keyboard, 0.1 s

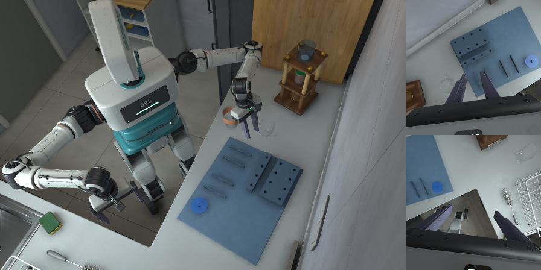R -391 1103 404, 0 100 0, -84 0 -55, 128. L 98 1196 770, 17 97 -19, -76 0 -65, 42. Base. Camera 2198, -8 84 54, 100 10 0

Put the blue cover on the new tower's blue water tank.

L> a14 f11 s16 k1 e3
